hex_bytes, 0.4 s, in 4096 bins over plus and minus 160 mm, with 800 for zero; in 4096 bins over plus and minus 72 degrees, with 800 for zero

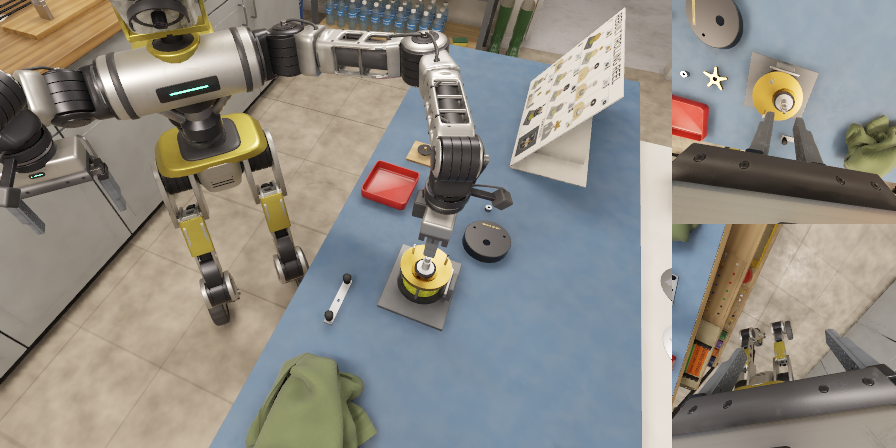R -408 484 397, 0 100 0, -93 0 -36, 110. L 162 611 420, 1 100 0, -36 1 -93, 28. Base. Camera 793, -2 79 61, 100 2 0

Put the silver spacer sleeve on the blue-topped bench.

8008008008008008000007FA8068AD800800800BFC800800800
